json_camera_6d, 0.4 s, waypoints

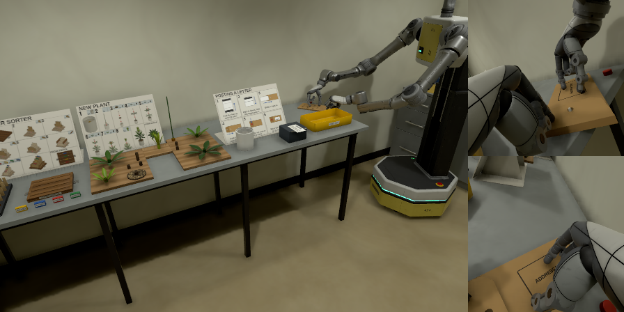R 583 -374 2221, 8 99 11, -100 8 -1, 35, tips 12 13 134, 17 81 135, 7 47 78, -11 44 69. L 657 -333 2143, -41 57 71, 85 52 7, 0, tips 22 -47 87, 19 -50 134, 7 -47 80, -11 -43 71. Base. Camera 1530, -5 -88 -47
{"right": {"position": [0.583, -0.374, 2.221], "rotation": [0.021, 0.105, -0.994, -0.997, 0.081, -0.012], "gripper": 0.035, "thumb": [0.012, 0.013, 0.134], "index": [0.017, 0.081, 0.135], "middle": [0.007, 0.047, 0.078], "ring": [-0.011, 0.044, 0.069]}, "left": {"position": [0.657, -0.333, 2.143], "rotation": [0.329, -0.634, 0.700, 0.852, 0.519, 0.071], "gripper": 0.000, "thumb": [0.022, -0.047, 0.087], "index": [0.019, -0.050, 0.134], "middle": [0.007, -0.047, 0.080], "ring": [-0.011, -0.043, 0.071]}, "base": [0.000, 0.000, 0.000]}

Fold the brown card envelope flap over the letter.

{"right": {"position": [0.583, -0.370, 2.223], "rotation": [0.023, 0.104, -0.994, -0.997, 0.077, -0.014], "gripper": 0.039, "thumb": [0.012, 0.012, 0.134], "index": [0.017, 0.088, 0.135], "middle": [0.007, 0.047, 0.080], "ring": [-0.011, 0.044, 0.071]}, "left": {"position": [0.661, -0.331, 2.142], "rotation": [0.331, -0.635, 0.698, 0.852, 0.519, 0.069], "gripper": 0.000, "thumb": [0.023, -0.048, 0.087], "index": [0.018, -0.052, 0.134], "middle": [0.006, -0.046, 0.081], "ring": [-0.011, -0.043, 0.071]}, "base": [0.000, 0.000, 0.000]}
